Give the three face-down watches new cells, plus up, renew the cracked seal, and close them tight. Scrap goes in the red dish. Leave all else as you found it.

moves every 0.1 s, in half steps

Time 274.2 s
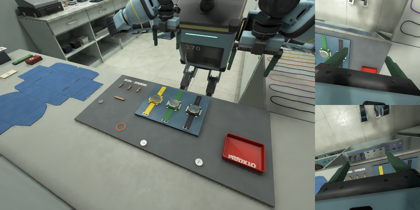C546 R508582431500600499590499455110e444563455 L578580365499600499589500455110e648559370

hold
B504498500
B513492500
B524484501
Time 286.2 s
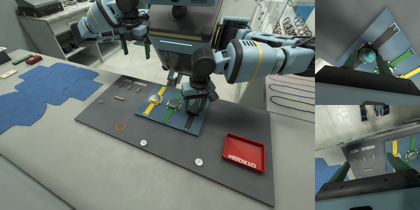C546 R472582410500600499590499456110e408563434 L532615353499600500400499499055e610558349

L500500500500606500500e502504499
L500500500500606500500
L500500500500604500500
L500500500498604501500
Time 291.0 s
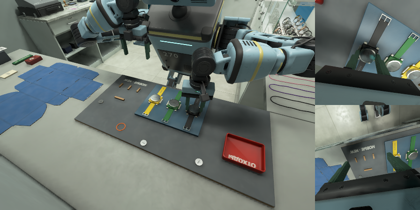C546 R472582410500600499590499456110e408563434 L532615353499600500401499513045e611559349

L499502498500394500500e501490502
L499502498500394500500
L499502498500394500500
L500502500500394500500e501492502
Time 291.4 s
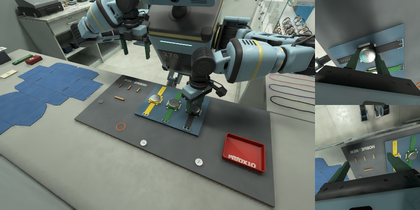C546 R472582410500600499590499456110e408563434 L532615353499600500422499437045e610557349

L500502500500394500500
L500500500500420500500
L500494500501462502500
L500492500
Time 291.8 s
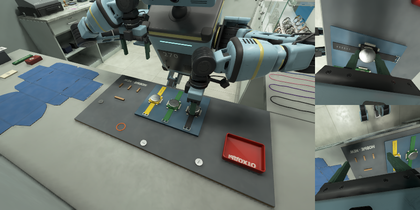C546 R472582410500600500590499456110e408563434 L532614353498600500459499409046e611556350

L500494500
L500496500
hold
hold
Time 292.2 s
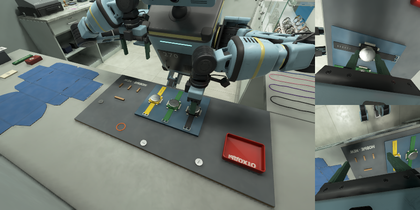C546 R472582410500600499590499456110e408563434 L532613353498600500459499409046e611556350

hold
L500496509499512498500e496488502
L499492522499522498500
L497492543500526500500
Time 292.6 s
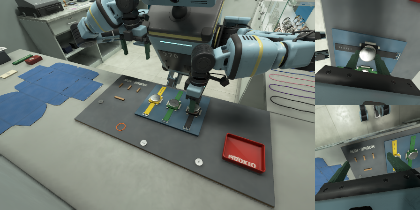C546 R472582410500600500590499456110e408563434 L532613355499600499450498413046e610554350

L494494561502528499500
L494504581506528498500
L500520591508528494500
L498522560504526498500
